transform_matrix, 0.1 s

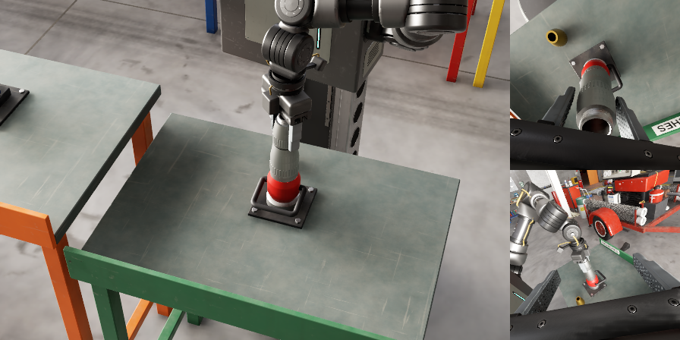R 402 -164 467, 34 88 -32, 93 -36 -1, 110. L 424 137 198, 0 0 -100, 55 83 0, 59. Camera 1477 622 1229, -63 -33 -70, -46 89 0
right matrix: 0.121 0.933 0.340 0.402 0.297 -0.361 0.884 -0.164 0.947 -0.006 -0.320 0.467; gripper: 0.110
left matrix: -0.833 0.553 0.000 0.424 0.553 0.833 -0.001 0.137 0.000 -0.001 -1.000 0.198; gripper: 0.059

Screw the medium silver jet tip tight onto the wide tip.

right matrix: 0.121 0.933 0.340 0.402 0.297 -0.361 0.884 -0.163 0.947 -0.006 -0.321 0.467
left matrix: -0.884 0.467 0.000 0.424 0.467 0.884 0.000 0.137 0.000 0.000 -1.000 0.197; gripper: 0.019
